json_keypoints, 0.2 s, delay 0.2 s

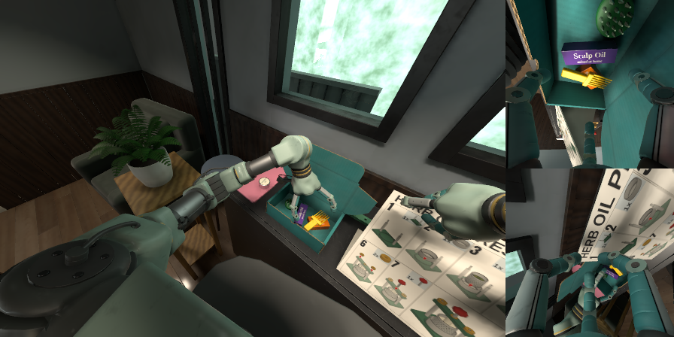R 468 -199 290, 64 9 -77, -73 40 -55, 30, tips 0 -23 147, 20 11 146, -20 11 146. L 511 14 102, 0 -41 -91, 89 42 -19, 125, tips 0 71 147, 61 -36 147, -60 -35 147. Base. Head 27 42. Camera 101 37 608, 65 34 -68, 46 -89 0
{"right": {"points": [392.1, -210.1, 382.3, 486.4, -209.0, 304.1, 450.2, -188.9, 276.5], "thumb": [0.0, -23.0, 146.6], "index": [20.0, 11.2, 146.1], "middle": [-19.9, 11.2, 146.4]}, "left": {"points": [510.8, 63.4, 211.5, 575.5, 44.7, 88.5, 446.9, -16.8, 115.9], "thumb": [0.0, 71.2, 146.8], "index": [61.3, -35.6, 146.8], "middle": [-60.3, -35.0, 146.6]}, "base": [0.0, 0.0, 0.000], "head": [0.478, 0.739]}

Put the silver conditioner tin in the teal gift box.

{"right": {"points": [391.7, -209.8, 382.5, 486.1, -208.7, 304.3, 449.7, -188.7, 276.6], "thumb": [0.0, -22.6, 146.4], "index": [19.7, 11.8, 146.0], "middle": [-19.9, 11.2, 146.3]}, "left": {"points": [490.8, 109.2, 256.3, 580.6, 95.1, 149.6, 444.5, 46.9, 139.6], "thumb": [0.0, 69.8, 146.6], "index": [61.1, -35.2, 146.8], "middle": [-60.8, -35.4, 146.5]}}
